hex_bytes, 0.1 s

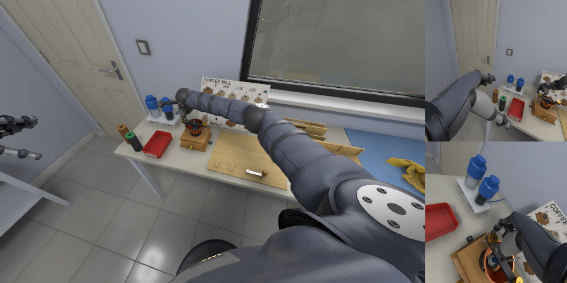R -156 512 614, 0 100 0, -26 0 96, 7, tips 8 32 124, 23 63 126, 7 45 70, -10 42 61, -21 41 56. L -470 271 251, 53 65 54, 50 28 -82, 96, tips 15 12 123, 21 -106 124, 4 -106 125, -13 -107 122, -28 -104 102. Base. Head -24 49. Camera 672, 0 75 66, 100 0 0

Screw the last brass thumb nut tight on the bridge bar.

800800800800800800FFF8128027FB7F27FF800800800800800800800800800800800800800800800800000800800800800800800800800800800800800800800800800800800800800
